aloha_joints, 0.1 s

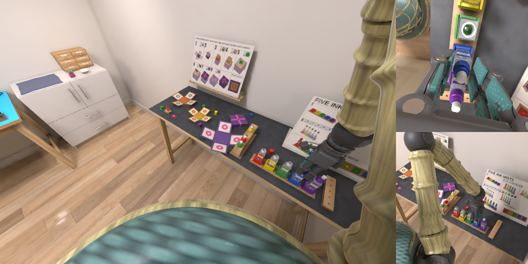R joints 148 -12 -30 137 55 -31 52, 483 -375 107, 0 0 -100, 83 -56 0, 34. Torso joints 594. Camera 129 16 623, 67 14 -73, 21 -98 0
[2.577, -0.212, -0.529, 2.383, 0.962, -0.541, 0.908, 0.30, 0.594]

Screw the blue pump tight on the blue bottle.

[2.590, -0.190, -0.516, 2.383, 0.928, -0.521, 0.837, 0.30, 0.594]
